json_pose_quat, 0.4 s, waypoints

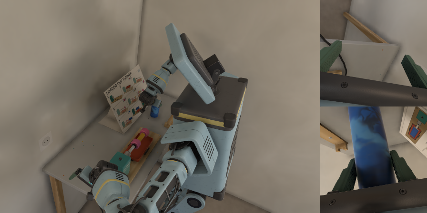R 374 -371 114, -5 -76 -64, 100 -6 0, 58. L 380 399 149, 55 2 -83, 83 11 55, 110. Base. Camera -65 911 1135, 24 -76 -61, -90 -40 14
{"right": {"position": [0.374, -0.371, 0.114], "rotation": [0.289, 0.660, 0.621, -0.308], "gripper": 0.058}, "left": {"position": [0.380, 0.399, 0.149], "rotation": [0.206, 0.637, 0.715, 0.201], "gripper": 0.110}, "base": [0.000, 0.000, 0.000]}

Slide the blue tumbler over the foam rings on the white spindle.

{"right": {"position": [0.374, -0.371, 0.131], "rotation": [0.285, 0.661, 0.623, -0.307], "gripper": 0.053}}
